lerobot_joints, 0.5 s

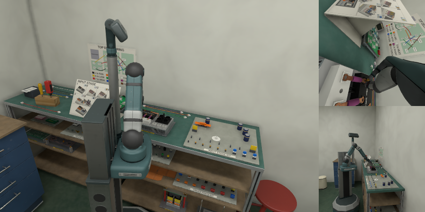R joints -92 25 119 -14 -41, 50 573 98, 38 33 -86, -56 83 7, 0, tips 15 36 125, 16 58 125, 6 43 70. Torso joints 608. Base. Camera 180 -843 867, 1 89 -45, 100 1 4
{"j1.pos": -92.1, "j2.pos": 25.3, "j3.pos": 118.6, "j4.pos": -13.6, "j5.pos": -41.1, "grip.pos": 0, "thumb_x.pos": 15.1, "thumb_y.pos": 36.4, "thumb_z.pos": 124.8, "index_x.pos": 15.8, "index_y.pos": 58.4, "index_z.pos": 125.0, "middle_x.pos": 6.3, "middle_y.pos": 43.4, "middle_z.pos": 70.1, "t1.pos": 607.9, "forward.pos": 0.0, "left.pos": 0.0, "turn_left.pos": 0.0}

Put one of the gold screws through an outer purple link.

{"j1.pos": -92.1, "j2.pos": 25.9, "j3.pos": 118.7, "j4.pos": -14.3, "j5.pos": -41.1, "grip.pos": 0, "thumb_x.pos": 15.5, "thumb_y.pos": 39.2, "thumb_z.pos": 124.2, "index_x.pos": 15.8, "index_y.pos": 56.7, "index_z.pos": 124.5, "middle_x.pos": 6.3, "middle_y.pos": 43.3, "middle_z.pos": 69.9, "t1.pos": 607.9, "forward.pos": 0.0, "left.pos": 0.0, "turn_left.pos": 0.0}
